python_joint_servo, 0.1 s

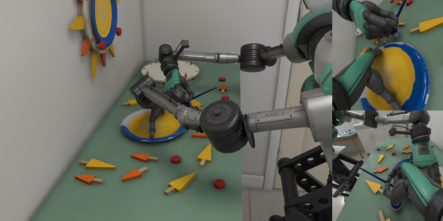R joints 62 41 -41 67 113 -108 -37, 464 -215 68, -69 18 -70, 22 97 3, 0, tips 17 38 106, 19 54 108, 7 45 62, -10 43 56, -22 42 51. L joints 80 -1 -70 48 88 -64 -50, 576 -133 2, 0 -1 -100, -2 100 -1, 96, tips 15 36 106, 21 -130 107, 4 -130 108, -13 -131 105, -31 -125 83. Torso joints 192. Base. Camera 331 878 603, 18 -87 -46, -98 -19 -3
right.servo_j([1.080, 0.712, -0.719, 1.167, 1.973, -1.891, -0.647])
right.gripper.move(0.000)
right.move_thumb(0.017, 0.038, 0.106)
right.move_index(0.019, 0.054, 0.108)
right.move_middle(0.007, 0.045, 0.062)
right.move_ring(-0.010, 0.043, 0.056)
right.move_little(-0.022, 0.042, 0.051)
left.servo_j([1.390, -0.016, -1.213, 0.846, 1.537, -1.120, -0.871])
left.gripper.move(0.096)
left.move_thumb(0.015, 0.036, 0.106)
left.move_index(0.021, -0.130, 0.107)
left.move_middle(0.004, -0.130, 0.108)
left.move_ring(-0.013, -0.131, 0.105)
left.move_little(-0.031, -0.125, 0.083)
torso.move(0.192)
base.move(0.000, 0.000, 0.000)

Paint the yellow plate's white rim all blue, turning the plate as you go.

right.servo_j([1.059, 0.763, -0.744, 1.227, 2.015, -1.831, -0.626])
right.move_thumb(0.020, 0.059, 0.095)
right.move_index(0.026, 0.030, 0.081)
left.servo_j([1.392, -0.018, -1.219, 0.836, 1.547, -1.120, -0.881])
left.move_thumb(0.015, 0.036, 0.107)
left.move_index(0.021, -0.129, 0.107)
left.move_middle(0.003, -0.130, 0.109)
torso.move(0.190)
